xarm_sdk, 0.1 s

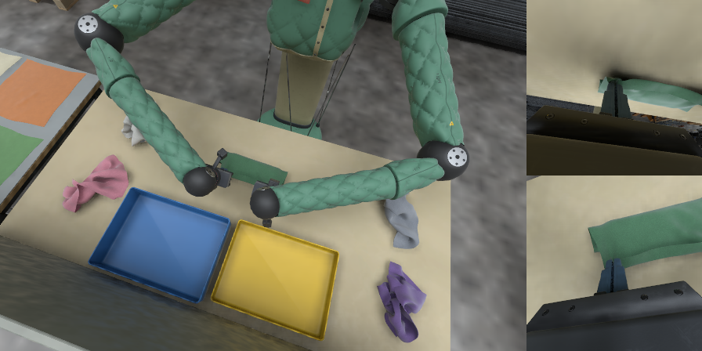R 683 -140 44, -56 1 -83, 1 100 0, 2. L 684 53 46, -55 0 -83, -1 -100 1, 2. Base. Camera 988 84 847, -39 -9 -92, -31 95 4
right.set_servo_cartesian([682.5, -140.2, 44.4, 180.0, -33.7, 179.2])
right.set_gripper_position(15)
left.set_servo_cartesian([683.8, 52.9, 46.2, 179.5, 33.7, -0.8])
left.set_gripper_position(15)
base.move(0.0, 0.0, 0.0)

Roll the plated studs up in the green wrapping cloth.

right.set_servo_cartesian([688.4, -140.2, 22.6, 180.1, -34.9, 179.1])
right.set_gripper_position(6)
left.set_servo_cartesian([689.7, 52.9, 23.5, 179.4, 34.9, -0.9])
left.set_gripper_position(0)
base.move(0.1, 0.0, 0.0)
